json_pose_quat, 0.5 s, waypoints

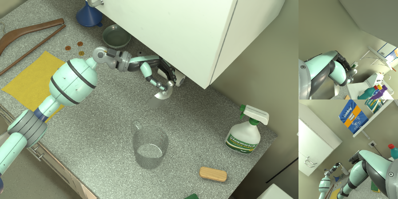R 347 -243 411, 15 97 -16, 99 -15 4, 96, tips 15 -12 123, 21 106 124, 4 106 125, -13 107 122. L 719 123 317, -14 -96 -25, -99 16 -3, 16, tips 15 -32 124, 21 -63 125, 3 -62 125, -13 -60 122. Camera 203 -216 1313, 38 30 -87, 67 -74 4
{"right": {"position": [0.347, -0.243, 0.411], "rotation": [0.411, -0.570, -0.507, -0.499], "gripper": 0.096, "thumb": [0.015, -0.012, 0.123], "index": [0.021, 0.106, 0.124], "middle": [0.004, 0.106, 0.125], "ring": [-0.013, 0.107, 0.122]}, "left": {"position": [0.719, 0.123, 0.317], "rotation": [0.459, 0.507, -0.606, 0.407], "gripper": 0.016, "thumb": [0.015, -0.032, 0.124], "index": [0.021, -0.063, 0.125], "middle": [0.003, -0.062, 0.125], "ring": [-0.013, -0.060, 0.122]}}

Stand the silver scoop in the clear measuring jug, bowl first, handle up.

{"right": {"position": [0.347, -0.243, 0.412]}, "left": {"position": [0.630, 0.114, 0.359], "rotation": [0.522, 0.451, -0.510, 0.514], "gripper": 0.001, "thumb": [0.017, -0.058, 0.114], "index": [0.020, -0.046, 0.119], "middle": [0.004, -0.055, 0.122], "ring": [-0.012, -0.058, 0.120]}}
